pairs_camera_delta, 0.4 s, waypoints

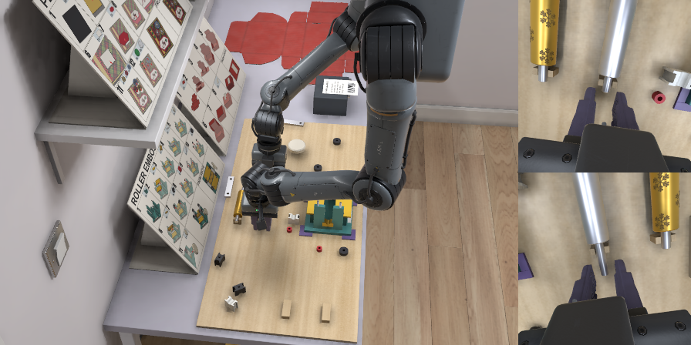R 31 29 2034, 2 80 60, -99 -7 12, 26. L 9 144 1918, 5 60 80, 99 7 -12, 24. Base. Camera 1498, -3 -71 -71

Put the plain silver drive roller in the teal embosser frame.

R: position x=+1 y=+4 z=+3 rotation rx=+0.0 ry=+0.0 rz=+0.0 | L: position x=+0 y=+3 z=+4 rotation rx=+0.0 ry=+0.0 rz=+0.0 | base forward=+0 left=+0 turn_left=+0.0
